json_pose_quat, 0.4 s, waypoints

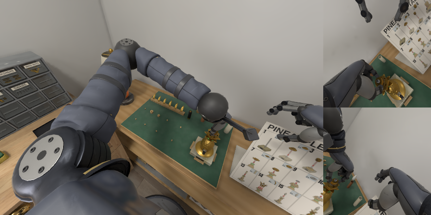R 504 -96 327, 36 36 -86, 61 61 50, 59, tips 15 10 125, 24 83 125, 7 84 125, -10 40 66, -22 39 59. L 459 44 209, 0 0 -100, -98 21 0, 11, tips 15 -29 123, 15 -66 125, 7 -44 70, -10 -42 62, -21 -41 56. Base. Camera 113 51 612, 55 44 -71, 63 -78 0
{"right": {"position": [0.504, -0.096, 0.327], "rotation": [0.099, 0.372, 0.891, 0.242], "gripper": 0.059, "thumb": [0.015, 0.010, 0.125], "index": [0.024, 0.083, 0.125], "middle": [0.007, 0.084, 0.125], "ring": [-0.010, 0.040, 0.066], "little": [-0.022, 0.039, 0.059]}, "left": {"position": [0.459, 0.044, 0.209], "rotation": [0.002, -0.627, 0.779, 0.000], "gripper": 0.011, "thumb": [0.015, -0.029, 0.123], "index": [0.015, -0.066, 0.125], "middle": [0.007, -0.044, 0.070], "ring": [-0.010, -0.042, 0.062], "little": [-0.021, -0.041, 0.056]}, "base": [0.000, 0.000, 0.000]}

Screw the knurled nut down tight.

{"right": {"position": [0.504, -0.095, 0.327], "gripper": 0.058, "thumb": [0.016, 0.010, 0.125], "middle": [0.007, 0.083, 0.126], "little": [-0.021, 0.039, 0.059]}, "left": {"position": [0.458, 0.045, 0.209], "gripper": 0.000, "thumb": [0.009, -0.046, 0.121], "index": [0.021, -0.051, 0.121], "little": [-0.021, -0.041, 0.055]}}
